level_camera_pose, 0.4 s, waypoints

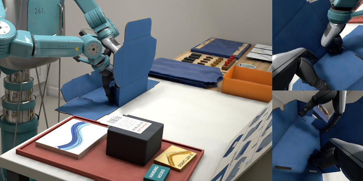R -41 463 1255, 6 100 -7, 80 -1 60, 0, tips 16 39 124, 19 52 125, 4 51 123. L -47 404 1370, 0 100 0, -90 0 43, 89, tips 15 5 124, 21 -99 126, 4 -99 125. Base. Camera 1281, 3 32 95, 100 -9 0
R490616564506600493580499560000t500500500i500500500m500500500 L488601593500600500410500543089t500500500i500500500m500500500 B500500500

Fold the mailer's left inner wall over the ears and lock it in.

R489619563518598499578486561000t502527488i501482492m500496498 L489589607486598489409492540089t500499500m501501500
